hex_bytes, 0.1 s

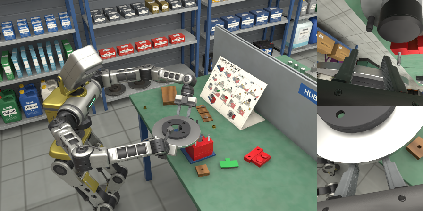R 2 971 1010, 21 72 66, 95 1 -32, 40. L 79 972 1238, -23 73 -65, 95 1 -31, 41. Base. Camera 1149, -3 58 81, 100 5 0

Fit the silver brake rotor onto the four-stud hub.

800800800800800800A2B800800800800800800A228438017E2
